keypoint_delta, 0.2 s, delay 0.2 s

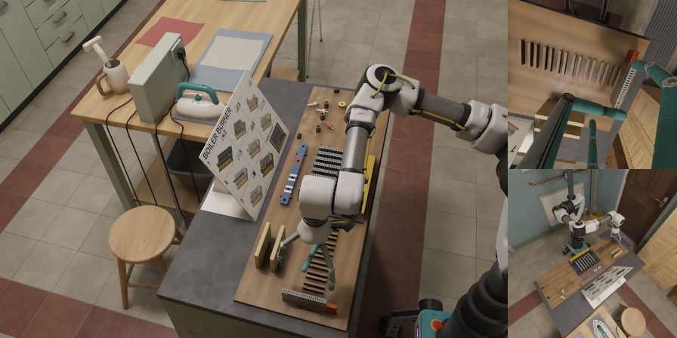R 79 1090 633, 0 100 0, -55 0 -84, 133, tips 0 53 154, 72 41 199, -72 41 200. Base. Camera 1202, -6 74 67, 100 7 0

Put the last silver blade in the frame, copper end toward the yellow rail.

R481523462465499524533501481t500500500i500500500m500500500 B500500500
